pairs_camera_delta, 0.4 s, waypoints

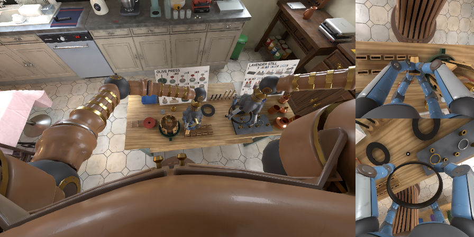R 416 -34 810, 0 42 91, 37 84 -39, 140, tips 0 -80 179, 79 0 179, 0 80 179, -80 -1 179. L 81 62 884, -14 69 71, -58 53 -62, 6, tips 0 13 177, 11 3 176, -2 -13 177, -13 -2 177. Base. Camera 1743, 0 -42 -91

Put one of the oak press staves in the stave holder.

R: position x=+1 y=+0 z=+0 rotation rx=+0.0 ry=+0.0 rz=+0.0 grip=-15 thumb thumb_x=+0 thumb_y=+20 thumb_z=-2 index index_x=-35 index_y=+4 index_z=-5 middle middle_x=+0 middle_y=-35 middle_z=-4 ring ring_x=+36 ring_y=+4 ring_z=-5 | L: position x=+2 y=+4 z=+3 rotation rx=+0.2 ry=-0.1 rz=+0.0 grip=-6 thumb thumb_x=-2 thumb_y=-25 thumb_z=-19 index index_x=-30 index_y=-19 index_z=-24 middle middle_x=+9 middle_y=+35 middle_z=-29 ring ring_x=+35 ring_y=+19 ring_z=-30 | base forward=+0 left=+0 turn_left=+0.0
